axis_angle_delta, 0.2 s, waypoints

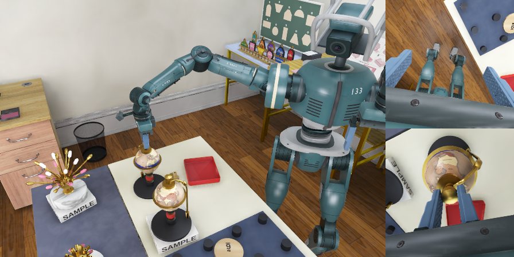R 325 -682 1020, 0 0 -100, -82 -58 0, 23. L 479 44 1256, 0 0 -100, 0 -100 0, 110. Base. Camera 1189 -229 1723, -80 -24 -55, -28 96 -1

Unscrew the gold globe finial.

right position: 0.0 0.0 -0.1; rotation: 0.00 0.00 1.00 50.8; gripper: 1.7
base: 0.0 0.0 0.0
